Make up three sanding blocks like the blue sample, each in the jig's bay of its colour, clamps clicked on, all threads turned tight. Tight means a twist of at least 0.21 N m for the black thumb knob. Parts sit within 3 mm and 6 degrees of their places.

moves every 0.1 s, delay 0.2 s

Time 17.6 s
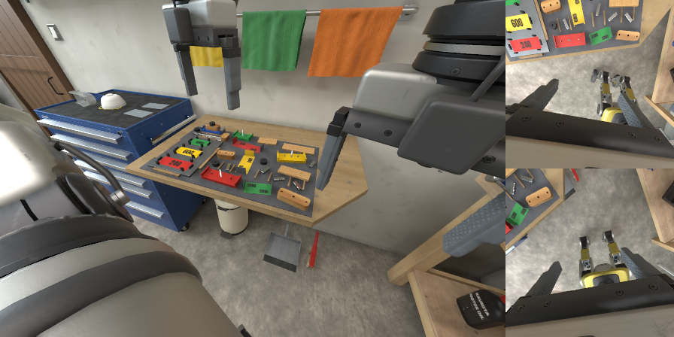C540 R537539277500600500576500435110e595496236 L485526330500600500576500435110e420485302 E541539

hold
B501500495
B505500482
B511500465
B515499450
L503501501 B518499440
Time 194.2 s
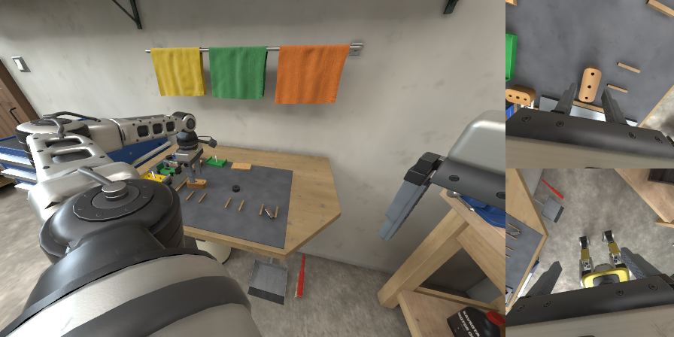C533 R549541265500600500556500417110e594499211 L448598384500600500485500401046e416533320 E556532

L500512500
L499509500
L500505500
hold
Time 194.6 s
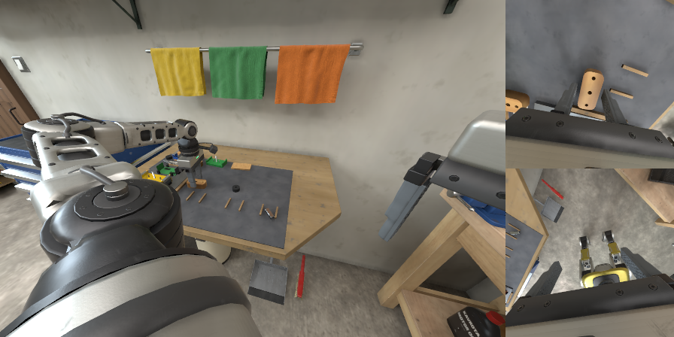C533 R549541265500600500556500417110e594499211 L448605384500600500485500401046e417533321 E556532

L500501500
hold
hold
hold
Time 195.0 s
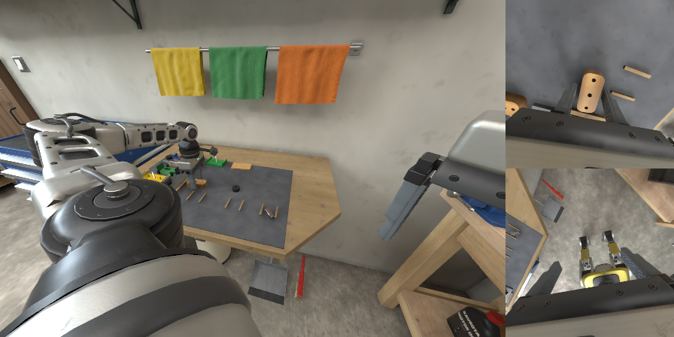C533 R549541265500600500556500417110e594499211 L448605384500600500485500401046e417533321 E556532

L500499500500500500460
L500500500500500500460
L500500500500500500466
hold
L500496500
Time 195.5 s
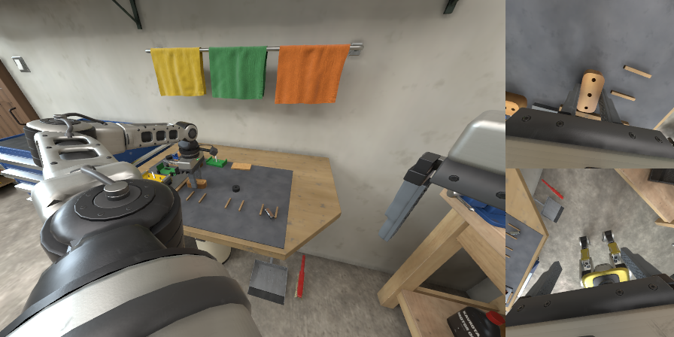C533 R549541265500600500556500417110e594499211 L448605384500600500485500401033e417533321 E556532

L500487500
L496480500
L488477500500501500500
L477477501500502500500
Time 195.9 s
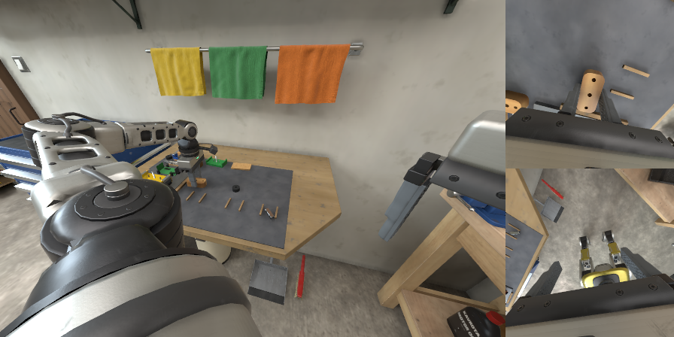C533 R549541265500600500556500417110e594499211 L448602384500600500485500401033e416533320 E556532

L467477502500503500500
L461478502500503500500
L457481502500503500500
L456484503500504500500
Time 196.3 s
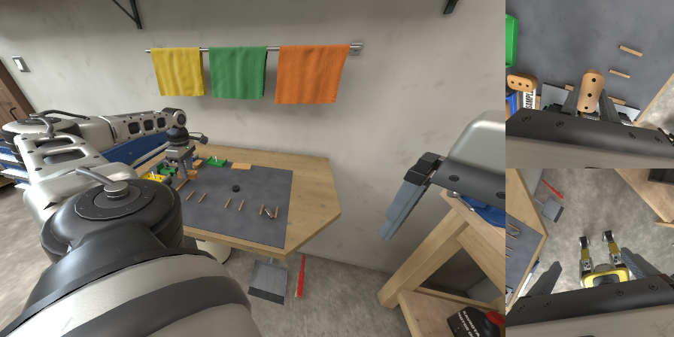C533 R549541265500600500556500417110e594499211 L439593385500600500482500402033e414532317 E556532

L455486503500504500500
L458490503500504500500e499503497
L462495502500503500500
L471500502500502501500
